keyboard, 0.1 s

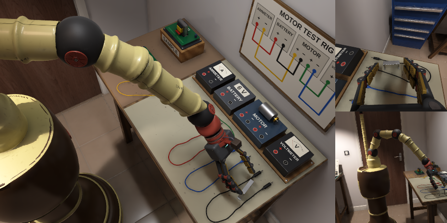R 243 928 362, 53 70 -48, -67 0 -74, 79. Camera 1851, -1 83 56, 100 1 0

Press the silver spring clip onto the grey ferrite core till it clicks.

> d2 f7 s3
